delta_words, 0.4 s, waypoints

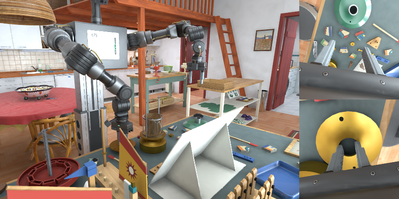R -144 459 898, 0 100 0, -83 0 55, 26. L 288 174 1159, 0 100 0, 83 0 -55, 60. Base. Camera 490, 0 24 97, 100 0 0

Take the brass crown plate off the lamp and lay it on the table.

R down 20 tipaway 0 open 3 L right 0
